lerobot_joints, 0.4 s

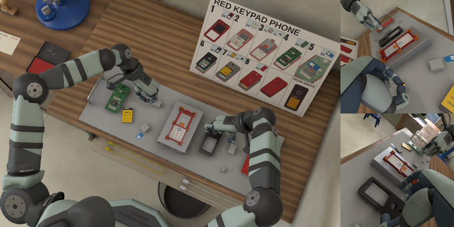R joints 127 30 26 81 5 -64 -92, 502 -188 887, -22 -1 -97, 1 100 -1, 36, tips 13 6 94, 13 73 95, 5 36 62, -8 34 55. L joints 116 24 48 77 23 -55 -89, 519 79 878, -26 -1 -97, -10 100 1, 0, tips 15 -30 90, 16 -44 92, 5 -37 57, -8 -35 50. Torso joints 624. Base. Camera 118 -203 2201, 28 14 -95, 42 -91 -1
{"right_j1.pos": 127.0, "right_j2.pos": 30.2, "right_j3.pos": 26.0, "right_j4.pos": 81.4, "right_j5.pos": 5.3, "right_j6.pos": -64.2, "right_j7.pos": -92.0, "right_grip.pos": 45, "right_thumb_x.pos": 12.8, "right_thumb_y.pos": 6.1, "right_thumb_z.pos": 94.3, "right_index_x.pos": 12.6, "right_index_y.pos": 72.9, "right_index_z.pos": 95.1, "right_middle_x.pos": 5.3, "right_middle_y.pos": 36.5, "right_middle_z.pos": 62.2, "right_ring_x.pos": -8.5, "right_ring_y.pos": 34.0, "right_ring_z.pos": 55.3, "left_j1.pos": 116.1, "left_j2.pos": 23.5, "left_j3.pos": 48.1, "left_j4.pos": 76.7, "left_j5.pos": 23.3, "left_j6.pos": -54.9, "left_j7.pos": -88.8, "left_grip.pos": 0, "left_thumb_x.pos": 15.3, "left_thumb_y.pos": -29.9, "left_thumb_z.pos": 89.6, "left_index_x.pos": 15.8, "left_index_y.pos": -44.2, "left_index_z.pos": 91.8, "left_middle_x.pos": 5.4, "left_middle_y.pos": -36.9, "left_middle_z.pos": 56.9, "left_ring_x.pos": -8.2, "left_ring_y.pos": -34.8, "left_ring_z.pos": 50.2, "t1.pos": 623.7, "forward.pos": 0.0, "left.pos": 0.0, "turn_left.pos": 0.0}

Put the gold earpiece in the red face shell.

{"right_j1.pos": 127.0, "right_j2.pos": 30.2, "right_j3.pos": 26.0, "right_j4.pos": 81.4, "right_j5.pos": 5.3, "right_j6.pos": -64.2, "right_j7.pos": -92.0, "right_grip.pos": 45, "right_thumb_x.pos": 12.8, "right_thumb_y.pos": 6.0, "right_thumb_z.pos": 94.3, "right_index_x.pos": 12.7, "right_index_y.pos": 72.4, "right_index_z.pos": 94.7, "right_middle_x.pos": 5.3, "right_middle_y.pos": 36.6, "right_middle_z.pos": 61.7, "right_ring_x.pos": -8.5, "right_ring_y.pos": 34.0, "right_ring_z.pos": 55.4, "left_j1.pos": 115.8, "left_j2.pos": 26.7, "left_j3.pos": 54.3, "left_j4.pos": 85.3, "left_j5.pos": 25.6, "left_j6.pos": -37.1, "left_j7.pos": -73.0, "left_grip.pos": 0, "left_thumb_x.pos": 15.5, "left_thumb_y.pos": -31.4, "left_thumb_z.pos": 89.0, "left_index_x.pos": 16.2, "left_index_y.pos": -42.2, "left_index_z.pos": 90.6, "left_middle_x.pos": 5.4, "left_middle_y.pos": -37.4, "left_middle_z.pos": 56.4, "left_ring_x.pos": -8.2, "left_ring_y.pos": -35.4, "left_ring_z.pos": 50.1, "t1.pos": 623.7, "forward.pos": 0.0, "left.pos": 0.0, "turn_left.pos": 0.0}
